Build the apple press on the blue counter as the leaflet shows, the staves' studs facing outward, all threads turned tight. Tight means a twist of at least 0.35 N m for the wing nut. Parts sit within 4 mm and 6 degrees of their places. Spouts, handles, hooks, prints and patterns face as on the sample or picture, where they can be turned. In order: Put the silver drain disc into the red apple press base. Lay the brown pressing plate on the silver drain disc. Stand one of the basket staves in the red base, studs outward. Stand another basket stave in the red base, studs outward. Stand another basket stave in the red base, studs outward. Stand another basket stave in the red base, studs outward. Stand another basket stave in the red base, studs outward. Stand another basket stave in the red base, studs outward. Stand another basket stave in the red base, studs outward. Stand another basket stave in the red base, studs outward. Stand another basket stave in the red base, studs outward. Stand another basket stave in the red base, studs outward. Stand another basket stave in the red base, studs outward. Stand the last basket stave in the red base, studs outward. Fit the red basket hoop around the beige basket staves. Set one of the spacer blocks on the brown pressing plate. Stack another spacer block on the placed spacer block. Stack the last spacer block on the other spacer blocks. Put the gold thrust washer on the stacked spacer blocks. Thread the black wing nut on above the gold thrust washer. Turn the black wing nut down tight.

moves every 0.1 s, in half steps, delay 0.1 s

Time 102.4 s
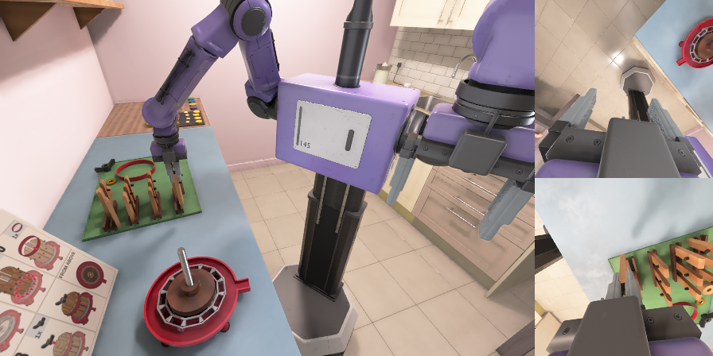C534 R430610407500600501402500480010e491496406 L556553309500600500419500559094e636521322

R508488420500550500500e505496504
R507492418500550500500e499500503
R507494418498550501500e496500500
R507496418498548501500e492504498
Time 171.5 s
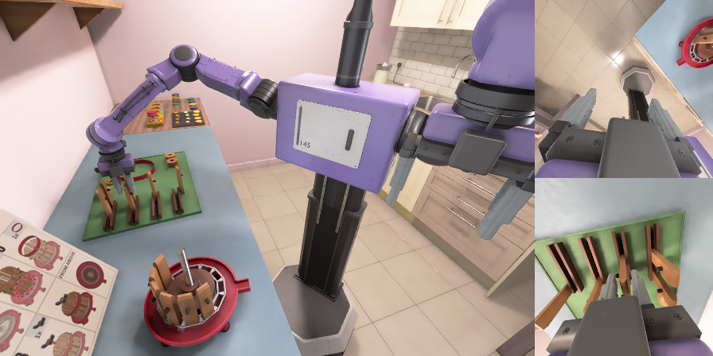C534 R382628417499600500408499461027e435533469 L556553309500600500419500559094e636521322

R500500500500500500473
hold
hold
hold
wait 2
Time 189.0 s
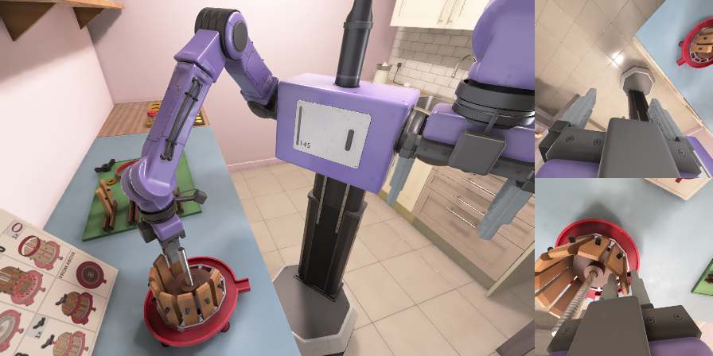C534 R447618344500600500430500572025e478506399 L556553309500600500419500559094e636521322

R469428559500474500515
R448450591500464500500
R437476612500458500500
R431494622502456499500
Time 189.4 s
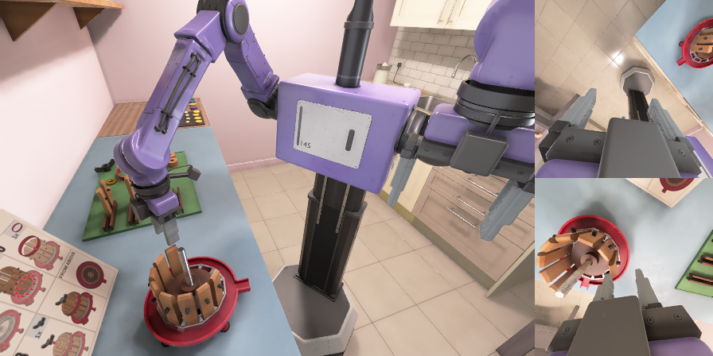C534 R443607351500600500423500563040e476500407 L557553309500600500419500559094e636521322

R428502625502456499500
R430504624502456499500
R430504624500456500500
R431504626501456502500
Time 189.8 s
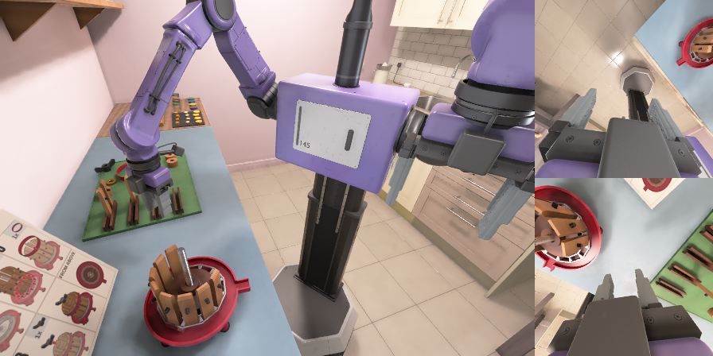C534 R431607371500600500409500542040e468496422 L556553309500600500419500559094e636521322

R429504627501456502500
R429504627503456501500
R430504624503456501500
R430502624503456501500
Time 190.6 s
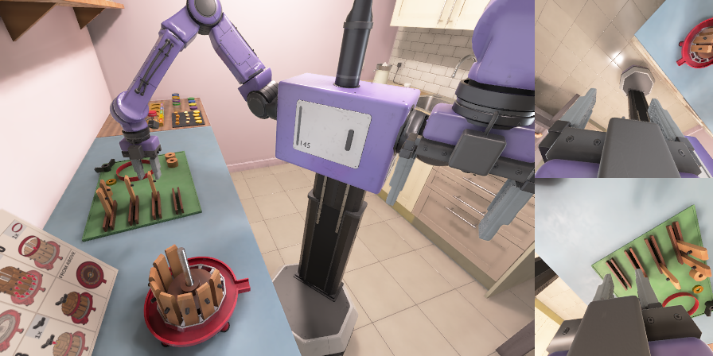C534 R407608415501600499401501489040e456499457 L556553309500600500419500559094e636521322

R430512620503458501500e490510519
R442524597501462502500e483514507
R459532569501472502500e480516497
R478528538501482502500e484512493
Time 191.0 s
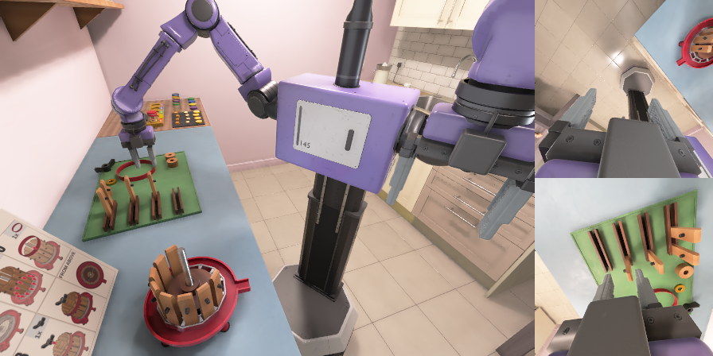C534 R396611433501600499406501466040e454501460 L556553309500600500419500559094e636521322

R489516518
hold
hold
hold
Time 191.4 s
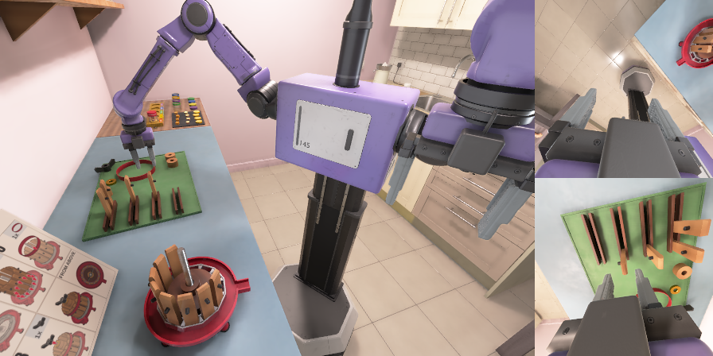C534 R394614437500600500408500461040e452502459 L556553309500600500419500559094e636521322

hold
R500522500e491506484
R499546498e481516474
R499566498e470526471
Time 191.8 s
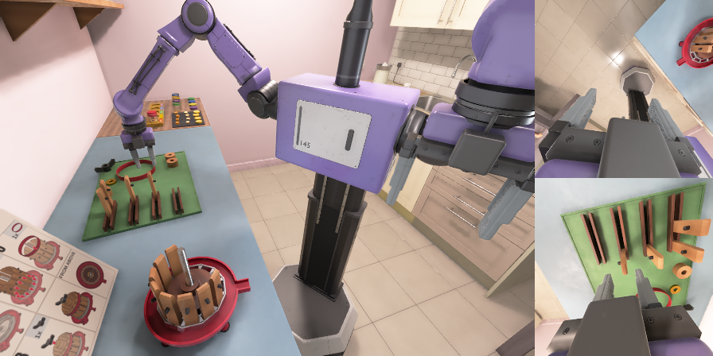C534 R394614437500600500408500461040e452502458 L556553309500600500419500559094e636521322

R499568498
R498558501
R498544501499500503487
R500526500
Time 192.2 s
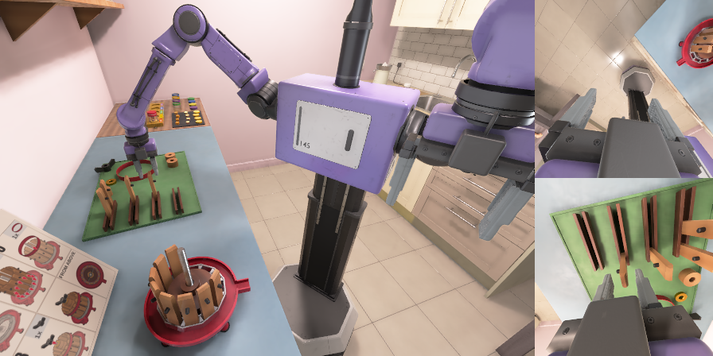C534 R394626437501600500408501461040e446508454 L556553309500600500419500559094e636521322

R502512499
R502504499
hold
hold
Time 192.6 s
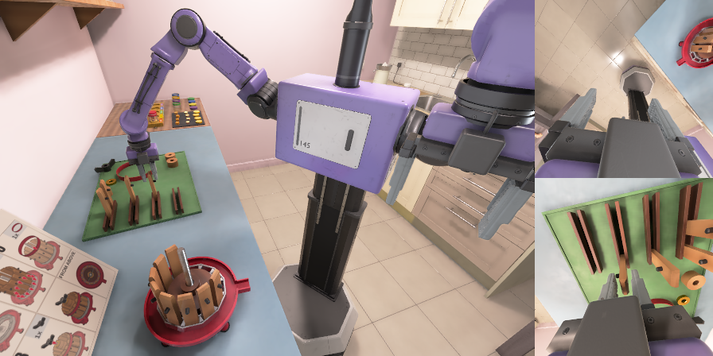C534 R394628436499600500408499461027e446509454 L556553309500600500419500559094e636521322

R498500501500500500473
hold
R500500500
hold
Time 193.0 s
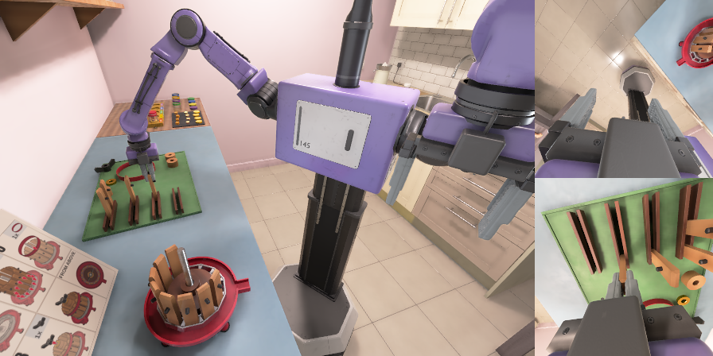C534 R394628437499600500408499461010e446509454 L556553309500600500419500559094e636521322

hold
hold
R500472500
R505446497
R524424473500502500500
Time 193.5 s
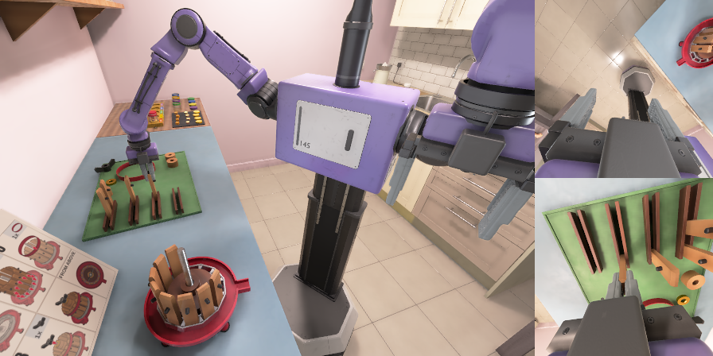C534 R394627437499600500408499461010e446509454 L556553309500600500419500559094e636521322

R546424444
R569442415500504500500
R583464398502504499500
R588480391501506497500
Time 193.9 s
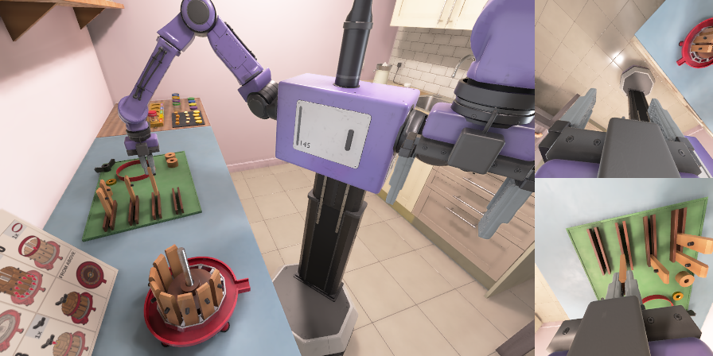C534 R403614425499600500407499463010e456498449 L557553309500600500419500559094e636521322

R588488388
R588490388499504498500
R591490389499504498500
R591488389
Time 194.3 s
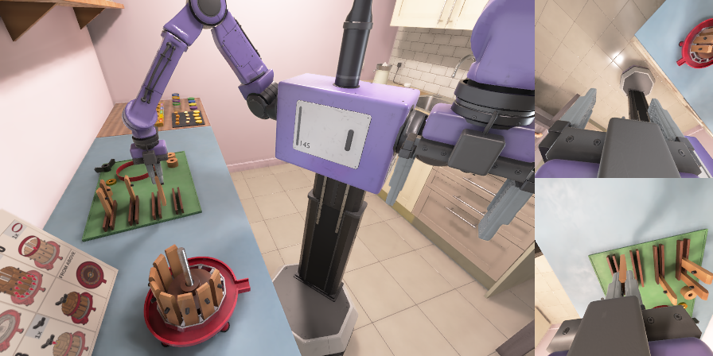C534 R418613407499600501406500465010e464494438 L556553309500600500419500559094e636521322

R591488389497506499500
R590488387
R590490387499506498500
R590488387499504498500
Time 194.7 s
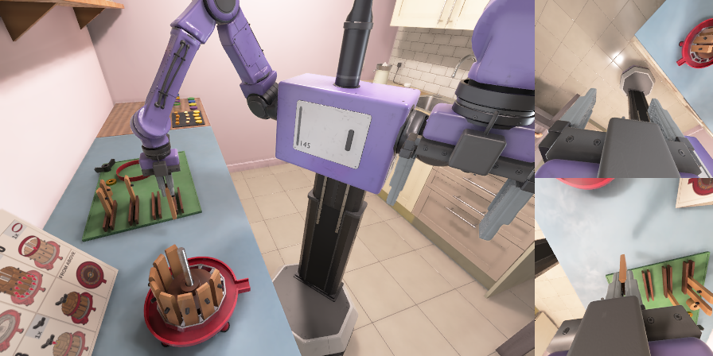C534 R431611391499600500405499468010e470492430 L557553309500600500419500559094e636521322

R590488387499504498500
R590488387499504498500
R590488387499504498500
R589488385499506498500
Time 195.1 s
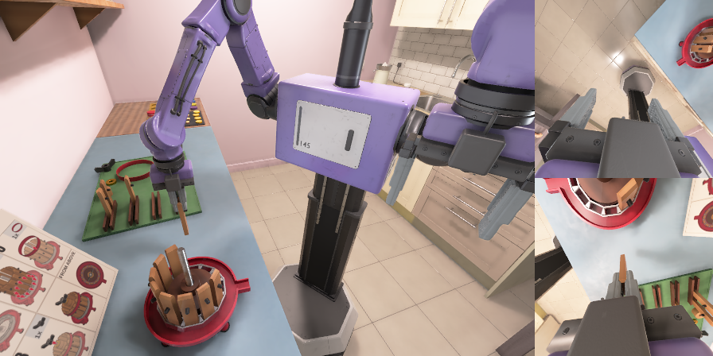C534 R446609373499600501405500470010e478492420 L556553309500600500419500559094e636521322

R591488384e554516442
R589488385497506499500
R592488386e543524446
R590494387497504499500e516528452
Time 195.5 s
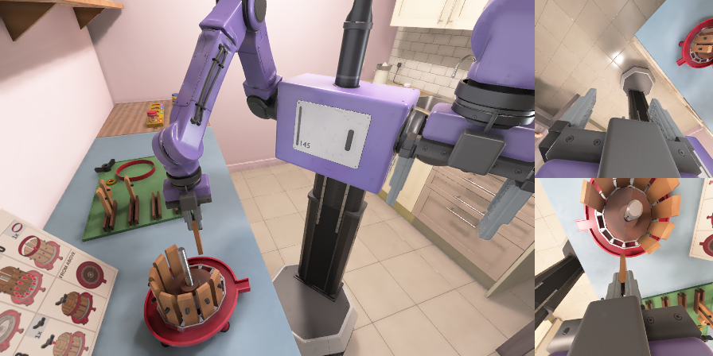C534 R462607352499600501404500473010e489496408 L556553309500600500419500559094e636521322

R586504392499504498500e494536453
R564524418e478538457
R541538447e481536462
R518534476
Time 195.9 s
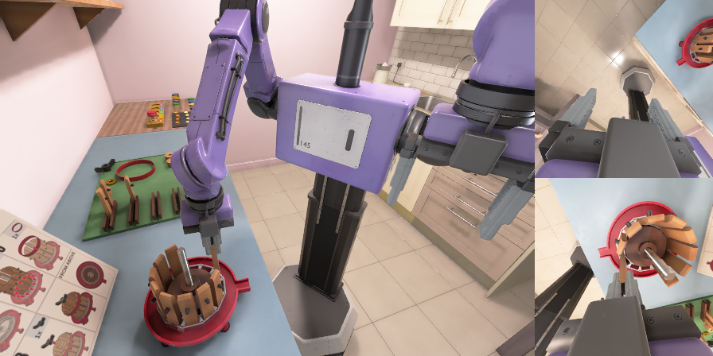C534 R475609337500600501403500475010e488502400 L557553309500600500419500559094e636521322

hold
hold
R500500500
hold
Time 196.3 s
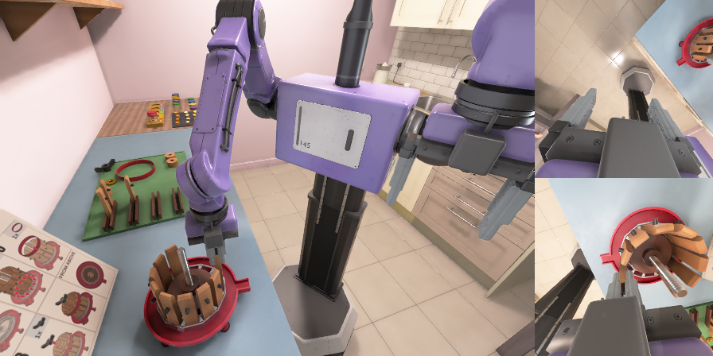C534 R475612336500600500403500475010e487503399 L557553309500600500419500559094e636521322

hold
R496506500500504500500
R495512498
R495518498
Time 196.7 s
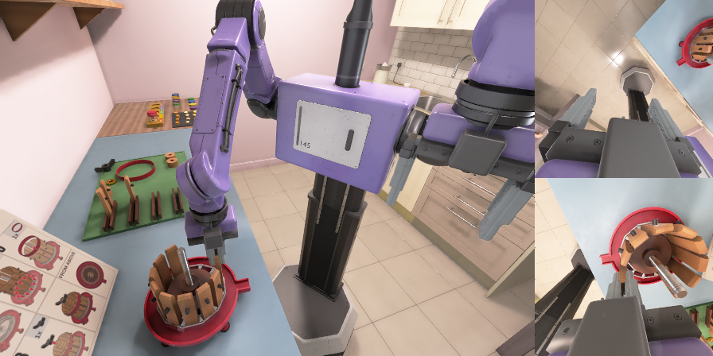C534 R475613335500600500403500476010e487504398 L556553309500600500419500559094e636521322

R497522499498502501500
R500526500
R501530502e490514490
R500528500e483514491
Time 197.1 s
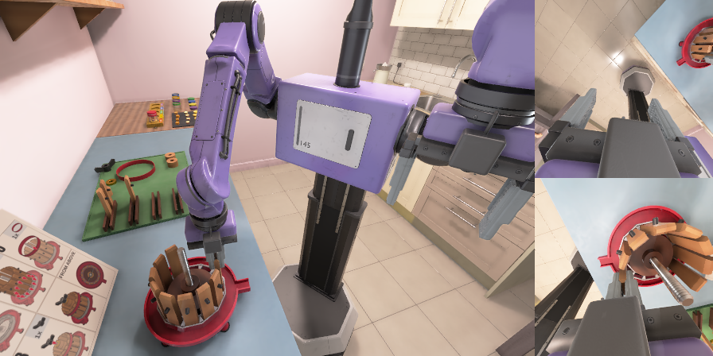C534 R475616335500600500403500477010e487505397 L557553309500600500419500559094e636521322

R499520498e481512495
Re486508496
R499504498
hold
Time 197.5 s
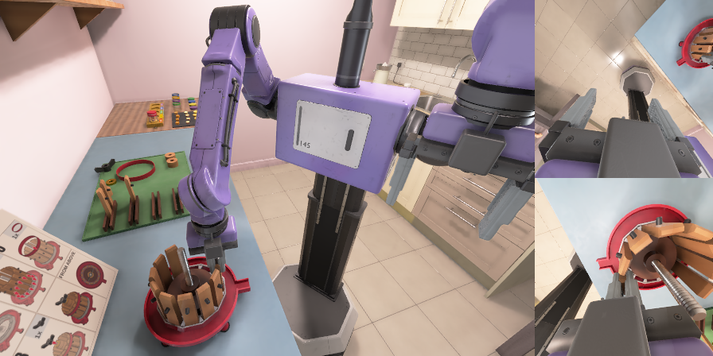C534 R475619335500600500403500477010e484507396 L557553309500600500419500559094e636521322

hold
hold
R500502500500500500515
hold
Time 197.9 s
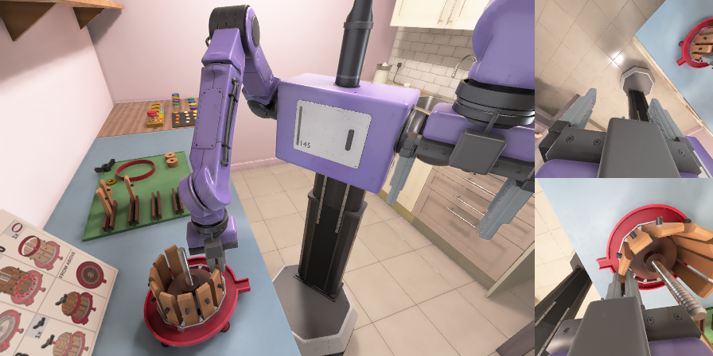C534 R475619335500600500403500477024e484507396 L557553309500600500419500559094e636521322

hold
hold
hold
hold
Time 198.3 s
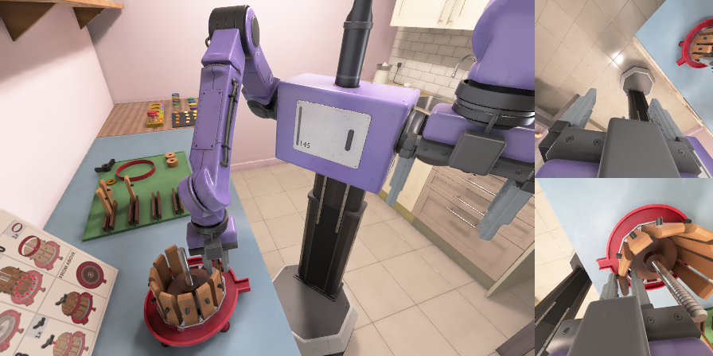C534 R475620335500600500403500477025e484507396 L557553309500600500419500559094e636521322

hold
R500472500
R500442500
R492404507500498500500
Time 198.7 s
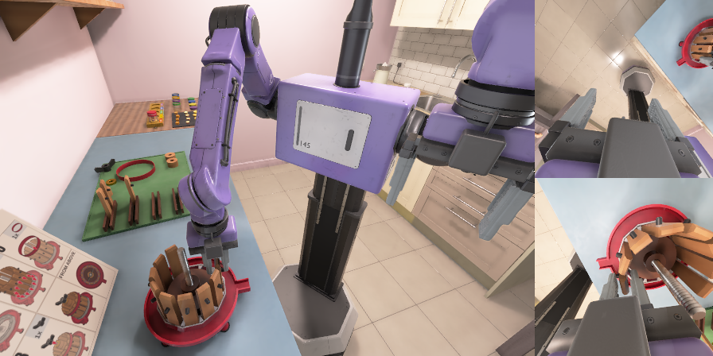C534 R475616335500600500403500477025e485505397 L556553309500600500419500559094e636521322

R479386516
R451390535500496500500
R426410551500496500515
R400444568502496499500
